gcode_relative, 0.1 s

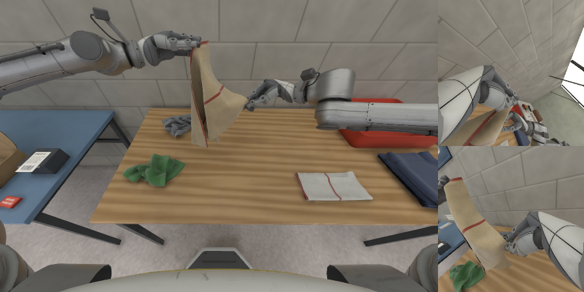R 575 -103 334, -7 77 -63, 98 16 9, 0, tips 18 49 134, 26 57 137, 4 47 133, -11 50 131. L 598 64 505, -24 -97 0, -97 24 0, 0, tips 18 -48 134, 27 -54 135, 7 -52 136, -11 -51 131. Base. Head 0 49. Camera 133 0 621, 66 0 -75, 0 -100 0

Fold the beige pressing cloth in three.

T1 G91 G1 X0.6 Y-3.8 Z6.7 A-1.8 B-0.8 C-0.2 S0.5
T2 G91 G1 X-0.2 Y5.6 Z-2.8 A0.1 B0.0 C0.5 S0.1
